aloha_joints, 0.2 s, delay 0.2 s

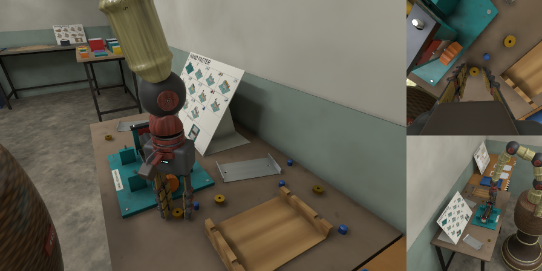R joints 0 16 48 102 0 14 -51, 457 1 28, 0 0 -100, 78 -63 0, 40. Torso joints 272. Base. Camera 388 -384 433, 30 82 -49, 93 -36 -3
[0.000, 0.287, 0.829, 1.783, -0.004, 0.237, -0.888, 0.30, 0.272, 0.000, 0.000, 0.000]

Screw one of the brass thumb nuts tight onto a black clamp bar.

[0.000, 0.290, 0.835, 1.781, -0.006, 0.225, -0.887, 0.11, 0.272, 0.000, 0.000, 0.000]
